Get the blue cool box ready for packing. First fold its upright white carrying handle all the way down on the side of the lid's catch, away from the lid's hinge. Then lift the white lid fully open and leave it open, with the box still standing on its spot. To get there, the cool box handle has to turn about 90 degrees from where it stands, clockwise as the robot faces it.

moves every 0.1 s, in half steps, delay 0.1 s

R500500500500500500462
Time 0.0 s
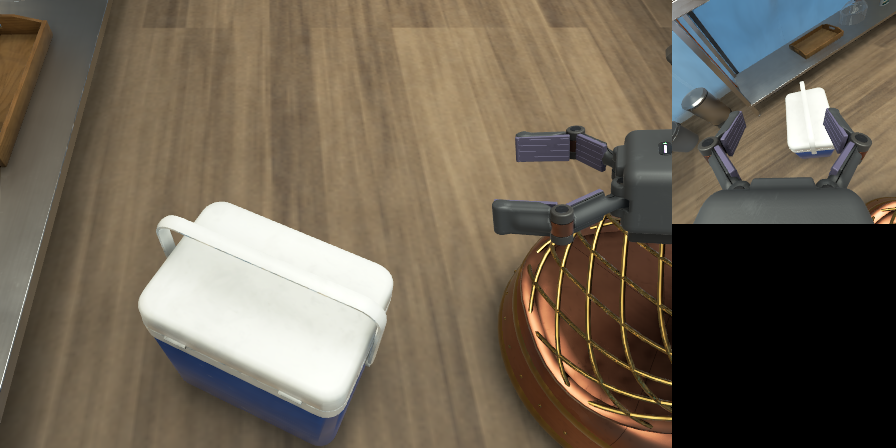C556 R540580317413540529540524588096e639515289

R494504505498500496500
R489508511495500490500
R480514518490500483500
R470522527486498475500e451476535
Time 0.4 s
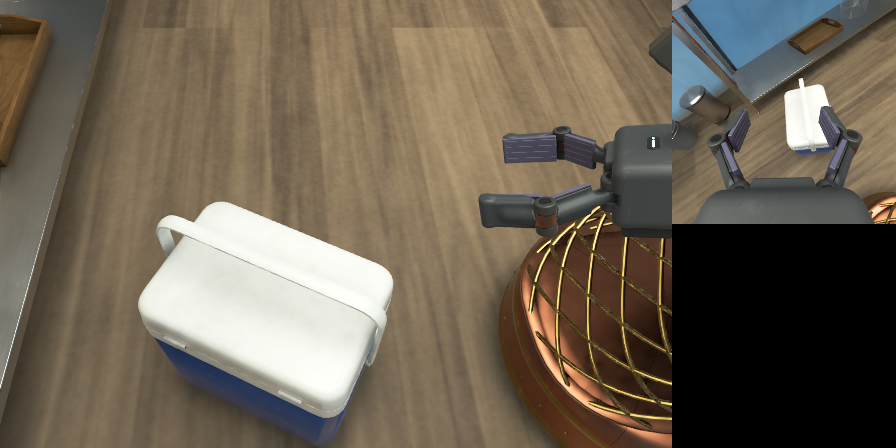C556 R538581319415544528541524588083e637514290

R463528534483496471500e428466551
R459528538483496469500e417462560
R453528540483496469500e406458571
R450530543481496470500e397462582
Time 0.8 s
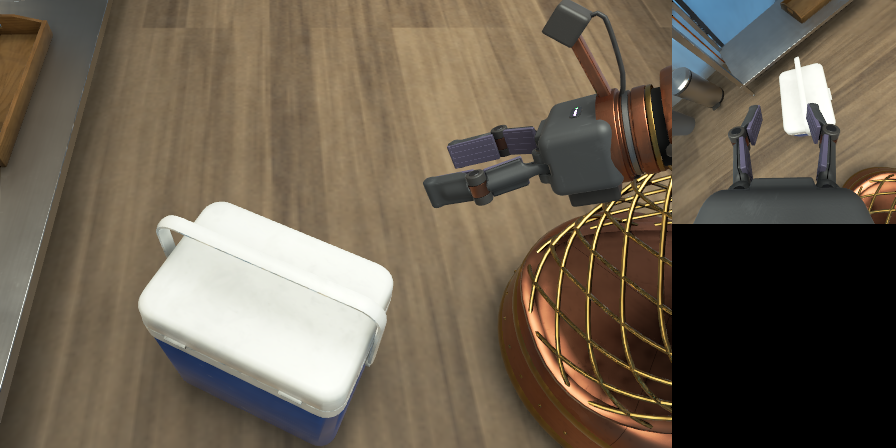C556 R531587325424561522545525586058e623509299

R444534545481494472500e392474588
R436540548480492474500e383480603
R428546553478490478500e378492614
R423550555477490486500e379504628
